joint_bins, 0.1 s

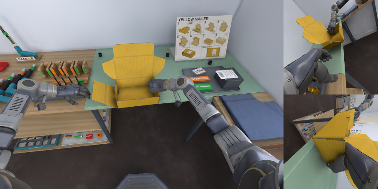R joints 31 44 -59 61 77 -47 -112, 647 -103 784, 69 6 -72, -11 99 -2, 4, tips 14 34 124, 19 52 125, 5 53 124, -13 52 122, -29 51 110. L joints 59 58 -70 54 107 -76 -86, 544 312 816, 11 -26 -96, -39 88 -28, 61, tips 14 -9 124, 21 -85 126, 4 -85 125, -12 -86 122, -27 -84 110. Torso joints 544. Base. Camera 108 -2 1399, 62 -3 -78, -4 -100 0

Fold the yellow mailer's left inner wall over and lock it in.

127 128 128 125 130 129 125 0 128 128 128 128 128 128 128 128 128 128 128 128 129 128 128 128 130 123 133 131 133 133 161 128 128 128 128 128 128 128 128 128 128 128 128 128 128 128 128 128 128 128
